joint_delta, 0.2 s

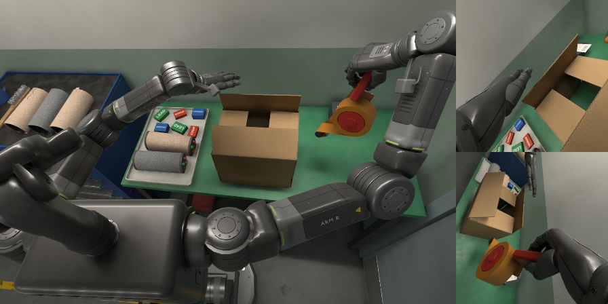R joints 77 73 -22 70 92 -108 -62, 408 -564 447, 23 -17 -96, 56 83 -2, 16, tips 15 29 124, 20 60 125, 4 60 125, -10 42 114, -18 33 94. L joints 82 -3 -64 84 49 -83 48, 485 -175 331, 2 -12 -99, -86 51 -8, 29, tips 56 -104 74, 27 -144 97, 5 -153 102, -18 -145 97, -40 -123 85. Torso joints 334. Base. Camera -99 -290 945, 53 12 -84, 4 -99 -12

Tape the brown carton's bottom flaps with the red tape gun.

R570498426509549474420485t502538483i500481492m500489496r500498498l500500500 L547464426482496516622499t500500500i500500500m500499499r500500500l500500500 B500500500
